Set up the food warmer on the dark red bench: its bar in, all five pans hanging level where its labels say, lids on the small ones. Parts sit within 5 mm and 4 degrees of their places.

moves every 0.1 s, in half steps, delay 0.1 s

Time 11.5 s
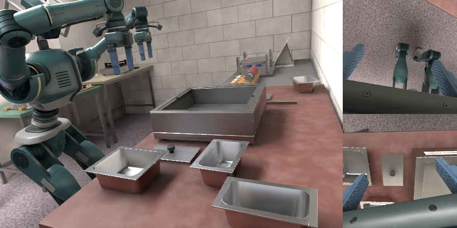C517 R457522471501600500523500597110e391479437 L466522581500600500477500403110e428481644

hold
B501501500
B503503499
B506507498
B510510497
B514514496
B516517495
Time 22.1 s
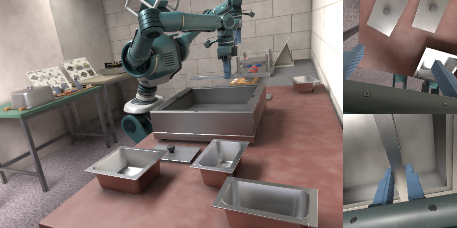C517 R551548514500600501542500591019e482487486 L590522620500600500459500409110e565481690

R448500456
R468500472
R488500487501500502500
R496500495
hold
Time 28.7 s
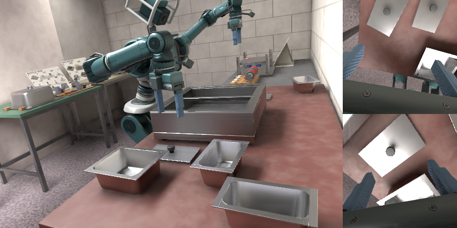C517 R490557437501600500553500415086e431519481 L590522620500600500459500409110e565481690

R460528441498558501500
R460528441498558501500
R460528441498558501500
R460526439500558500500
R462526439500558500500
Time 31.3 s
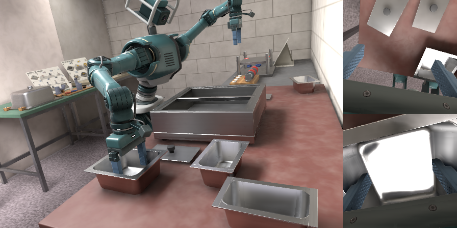C517 R461588411500600500454500411102e433520480 L590522620500600500459500409110e565481690

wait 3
R500494500501502502500
R501476504501500502500
R510444512500492500500
R520418523500484500500
R534408540500474500500
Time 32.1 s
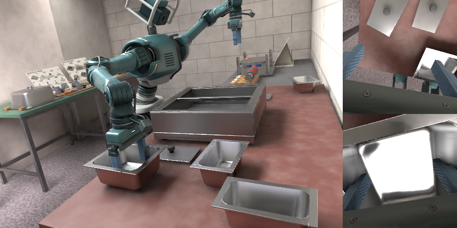C517 R462582412500600500455500411103e431520480 L590522620500600500459500409110e565481690

R545408555502464499500
R553416569502460499500
R560426577501458502500
R565444584501460502500e497506503
R571460593502460499500e504504501
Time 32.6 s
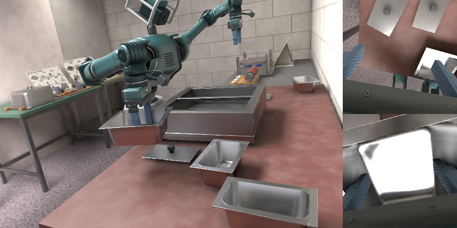C517 R474559428499600499486499401103e425521483 L590522620500600500459500409110e565481690

R575478598504458499500e508498499
R576490600502458499500e511492496
R576498600502460499500e518490492
R573500598503460501500
R574500600503458501500
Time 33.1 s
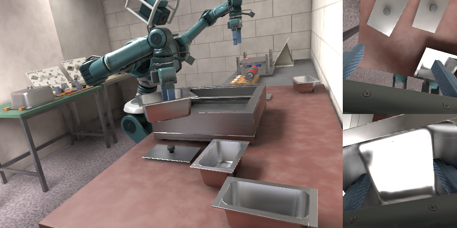C517 R493553454500600499524499403103e427521482 L590522620500600500459500409110e565481690

R576500600504458499500
R576500600504460499500
R574500600502460499500e560464485
R573500598502458499500e572456488
R576498600502458499500
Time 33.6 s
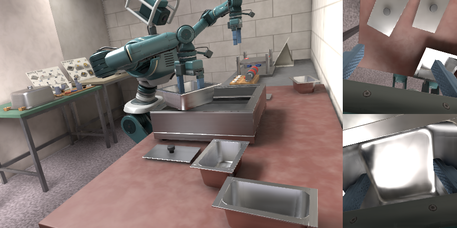C517 R513554480499600499559500419103e440513478 L590522620500600500459500409110e565481690

R574500600502460499500
R573500598502460499500
R569500591502462499500
R561500581502466499500e586468513
R544500559502476499500
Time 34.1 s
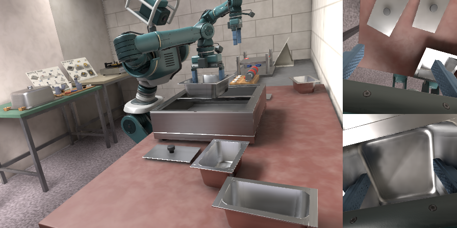C517 R533553506500600499585500447103e464503477 L590522620500600500459500409110e565481689

R527498538502486499500
R512500517502492499500
R504500505
R501500502500500500500
hold
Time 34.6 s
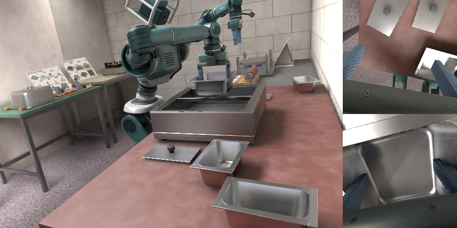C517 R540554515500600500591500458103e474500479 L590522620500600500459500409110e565481690

hold
R515498501
R533498504
R559498508
R580500513
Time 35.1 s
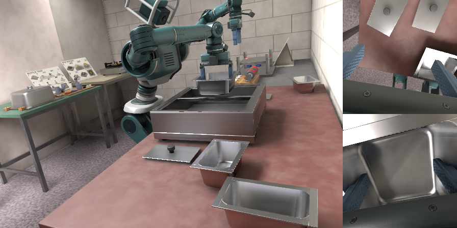C517 R543554516499600500591501458103e477499480 L590522620500600500459500409110e565481690

R586502513499502498500
R577508511
R549530508e545504521
R524552503
R508564499
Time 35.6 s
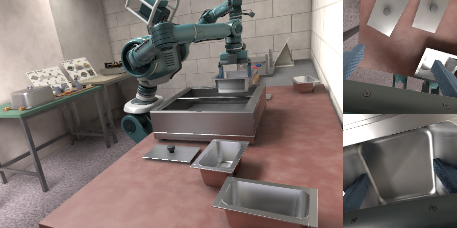C517 R562557519500600500590500457103e494499487 L590522620500600500459500409110e565481690

R502566499
R498552501
R498534501
R502516499
R504508501
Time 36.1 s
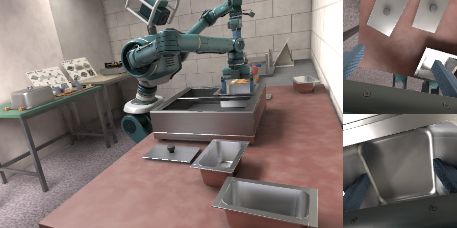C517 R564572519500600500590500457103e497505487 L590522620500600500459500409110e565481690

R503504501
R501506502500500500490
R500508500500500500490
R500508500501500502490
R500502500501500502493
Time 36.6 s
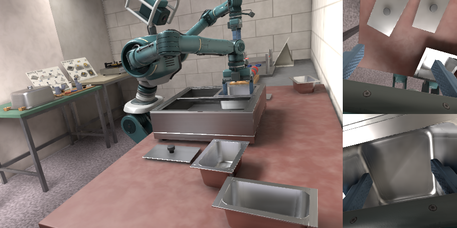C517 R564574519501600499590499457093e497506487 L590522620500600500459500409110e565481690

hold
hold
R500500500
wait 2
R500486500
R500468500
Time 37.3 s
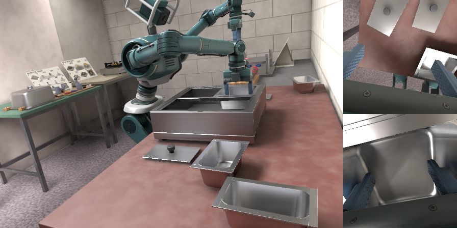C517 R564574519500600499590500457086e498506487 L590522620500600500459500409110e565481690

R499444503
R497432511
R491440538e501466510
R484460568e511468515
R477470593e522472522
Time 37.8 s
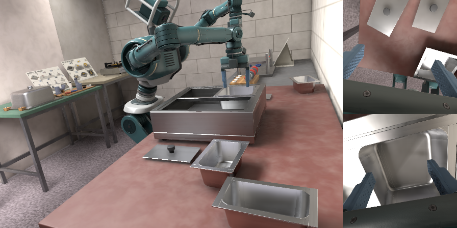C517 R563559525500600499590499457086e497500488 L590522620500600500459500409110e565481690

R472474610500502500500e527474527
R471476614e534474535
R474478609e538472540
R477482591e533476538
R482488569
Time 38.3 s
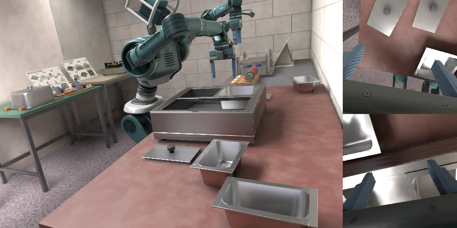C517 R555553554500600499590499457086e505492497 L590522620500600500459500409110e565481690

R487500552503502501500
R489510545
R484526562
R480542582
R476552596
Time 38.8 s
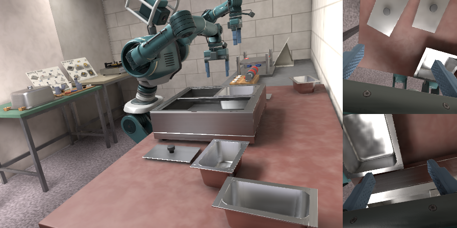C517 R550557573500600499590500456086e515491508 L590522620500600500459500409110e565481690

R475554600
R475552594502502499500e547510575
R479548584
R484534562
R491520537
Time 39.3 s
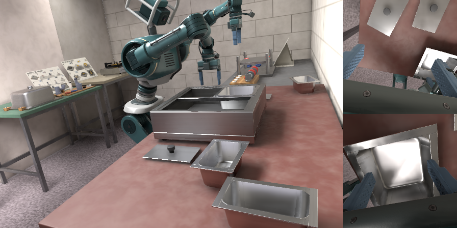C517 R545570596500600500589500455086e526494524 L590522620500600500459500409110e565481689

R497510516
hold
hold
hold
hold
R496506495
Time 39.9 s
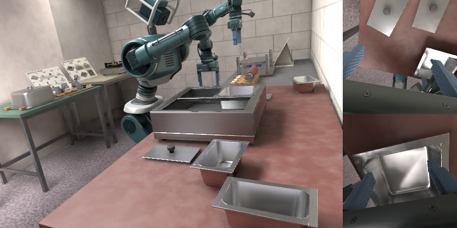C517 R544572599500600500589500455086e528495529 L590522620500600500459500409110e565481690

R493514485
R489528472
R485540465
R488550468500502500500
R491552478
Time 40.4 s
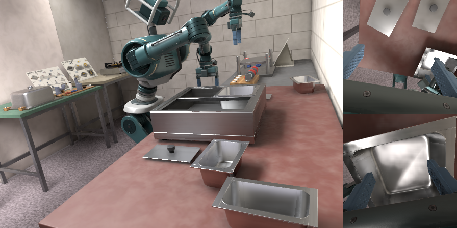C517 R541579593500600500589500455086e527497524 L590522620500600500459500409110e565481690

R494540489
R499528498499500498523
R500518500
R500512500500500500500
hold
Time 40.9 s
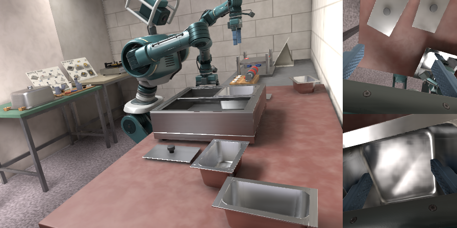C517 R540588591501600500589499454100e528502523 L590522620500600500459500409110e565481690

R500504500
hold
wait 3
R504494501
R509480503499498503500
R514446504
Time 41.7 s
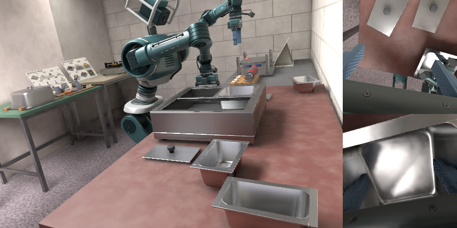C517 R541587591500600500589500454103e528502523 L590522620500600500459500409110e565481690

R512416505
R509396501
R503388497e473442488
R503390482e466444479
R506402465
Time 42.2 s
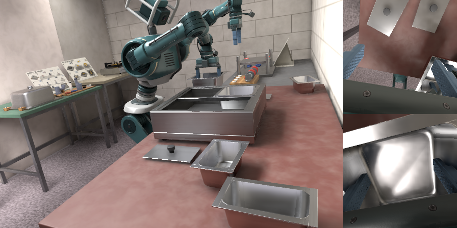C517 R543562591500600500589500455103e524491521 L590522620500600500459500409110e565481690

R509432434
R511460408500498500500
R510484392
R512498385500498500500
R511508383
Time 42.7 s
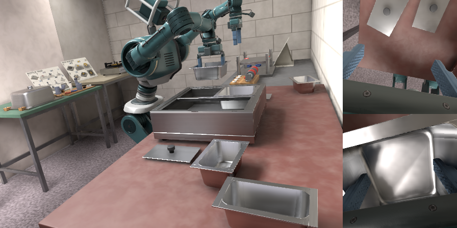C517 R545549568500600500590500456103e510487505 L590522620500600500459500409110e565481690

R511512383499498503500
R510516394499496503500e445522452
R509518409
R507514435
R504510461
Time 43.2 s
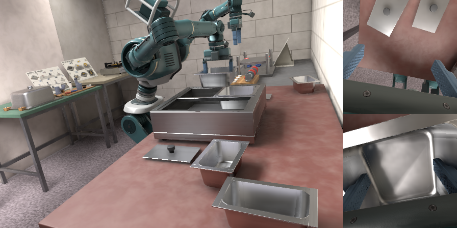C517 R548552540499600500591501458103e495495489 L590522620500600500459500409110e565481690

R503506482
hold
hold
hold
R486498502
R469498501
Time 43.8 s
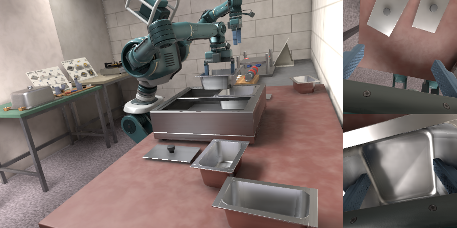C517 R548554536499600500591501458103e492496487 L590522620500600500459500409110e565481690

R444496501499500498500
R425498501
R421502502
R429510502500500500500e448504481
R454532502
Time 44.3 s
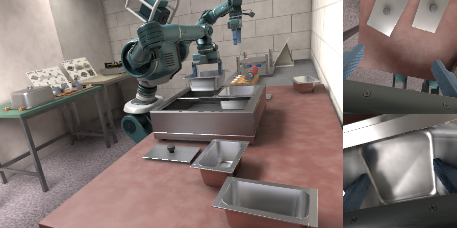C517 R533554537500600500591500458103e482498482 L590522620500600500459500409110e565481690

R481556500
R494566500
R498564501
R500548500
R500532500
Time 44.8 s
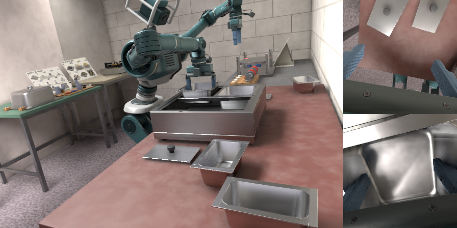C517 R527568537500600500591500458103e479504480 L590522620500600500459500409110e565481690

R501518502
R501506504
R501502502
R500504500500500500490
R500506500500500500490
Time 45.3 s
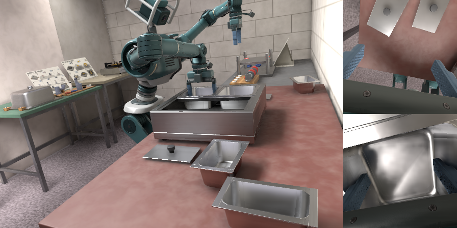C517 R527573537500600500591500458103e480506480 L590522620500600500459500409110e565481690

R500506500500500500490
R500504500500500500493
hold
hold
hold
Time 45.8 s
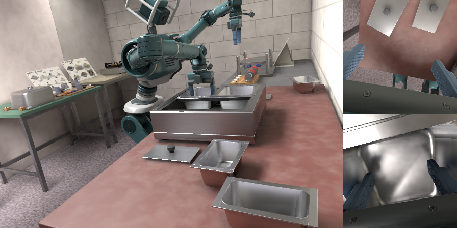C517 R527574537501600500591499458086e480506480 L590522620500600500459500409110e565481690

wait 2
R500488500e499488503
R500474500
R502452499
R504434499
R513424496
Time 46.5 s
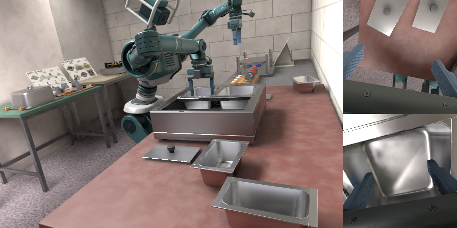C517 R527566537501600500591499458086e479503480 L590522620500600500459500409110e565481690

R522430495
R522450495
R516472497
R508488498
R502496499
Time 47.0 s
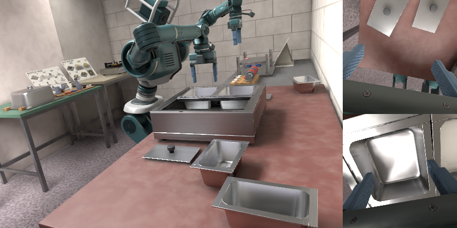C517 R532553536500600500591500458086e480498482 L590522620500600500459500409110e565481690

hold
hold
hold
B499501495
B497503487
B494505478
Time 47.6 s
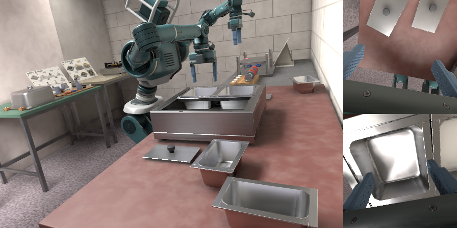C517 R531552536500600500590500457086e479497482 L590522619500600500458500409110e565481689

R500500500 B492506468
B490508460
B488510452
B487512445
B485513438
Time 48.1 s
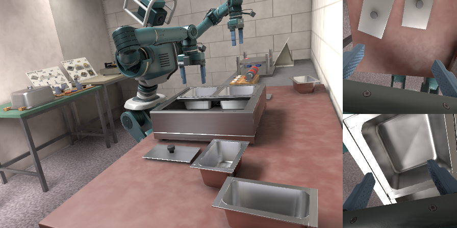C517 R517552534500600500583499444086e460498487 L587522608500600500445500416110e572481682

B484514433
B482515428
B481516424
B481517422
B481517421
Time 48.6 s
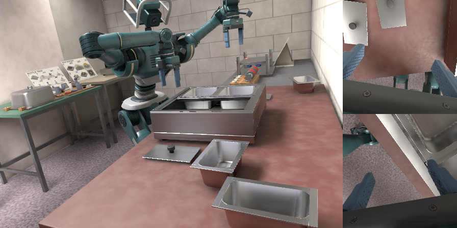C517 R490552536500600500565499424086e423498506 L578522589500600500425500434110e583481664

B481517420
B482517421
B482516423
B482516425
B482515429
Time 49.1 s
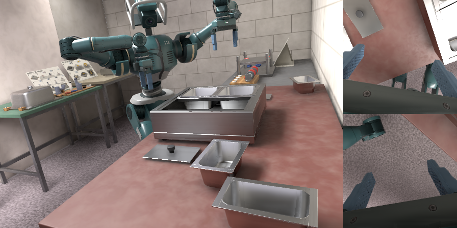C517 R462552547500600500539499408086e390498538 L562522570500600500409500460110e589481641

B484514435
B486513440
B487511447
B489509454
B491507462
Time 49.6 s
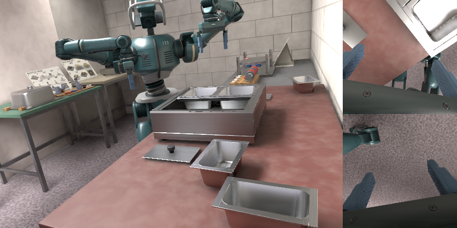C517 R444552561500600499517499401086e370498570 L546522561500600500402500482110e589481622

B493506470
B495504480
B497502489
hold
hold
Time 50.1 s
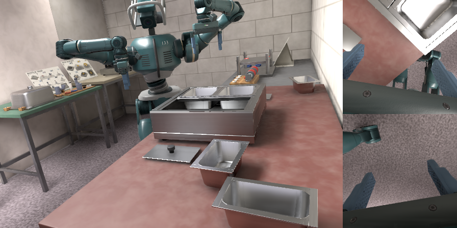C517 R438552567500600499509499400086e365498585 L540522558500600500400500490110e587481614

hold
hold
hold
L514506504501492502460
L532512507499480504460
L554522512501464508460
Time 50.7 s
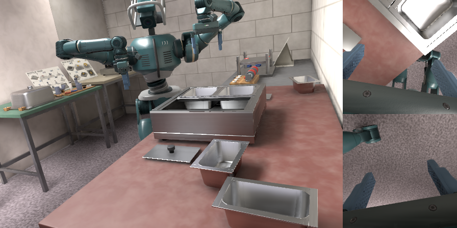C517 R438552566500600499509499400086e365497585 L541522558499600500401499488106e588481615

L574530516502450512460
L584534520500444513460
L586534521500444513460e543548564
L588534518502442512464e536548562
L587534516502442512500e531552557
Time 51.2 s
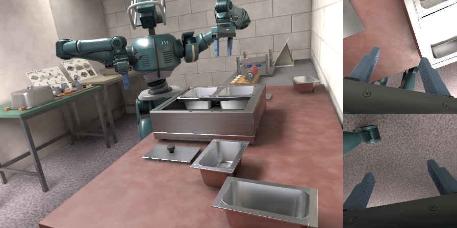C517 R438552566500600499509499400086e365498585 L561530563489599497417489446061e600493629

L590536518502442512500
L588534518500444513500
L588536520502442512500
L590536518502442512500
L590534518501442510500
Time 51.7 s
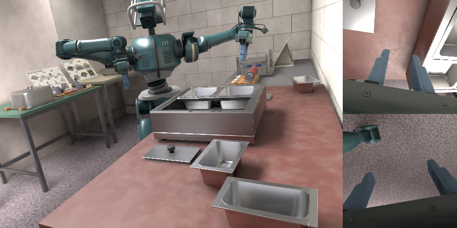C517 R438552566500600499509499400086e365498585 L585540567479597489460481410034e607509644

L590534518501442510500
L590536518500442513500
L591536517500442513500
L591534517500442513500
L591534517502444512500
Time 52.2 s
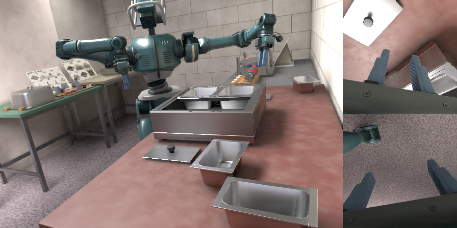C517 R438552566500600499509499400086e365498585 L609550572476594477515481403034e608520655

L591536517502444512500e496520514
L591536517499442511500e497520511
L590534518499442511500e499512509
L590534518502442512500e500496500
L594536518502442512500
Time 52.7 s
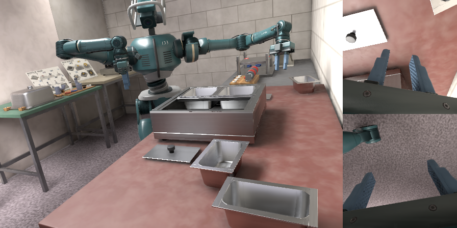C517 R438552566500600499509499400086e365497585 L634559577480592465565487426034e607525658

L591534517501444510500
L590534518501444510500
L585532515499448511500
L566524510500460506500
L544514507501472504500
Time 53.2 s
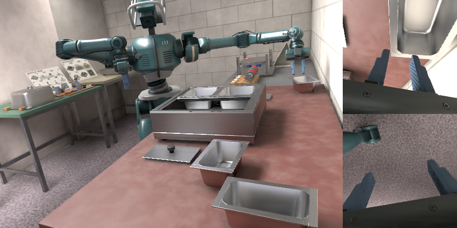C517 R438552566500600499509499400086e365497585 L659569582488590458595498470034e608520653

L521506502
hold
L499500498499500498500
hold
hold
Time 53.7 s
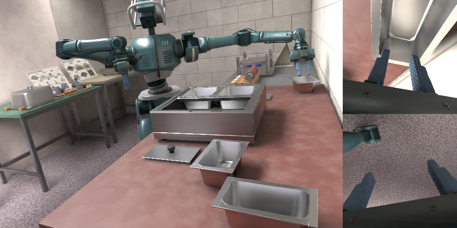C517 R438552566500600499509499400086e365497585 L665571583492590457598500482034e608518649

L504514499
L506530500501502502500
L506550500
L504564499
Re500498500 L502556499e500520487
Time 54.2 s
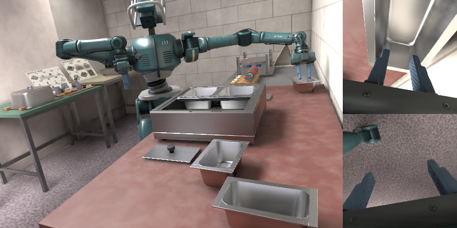C517 R438552566500600499509499400086e365497585 L666579582491590457598501481034e608518644

L500538500500500500521
L501524504
L500514500
hold
hold
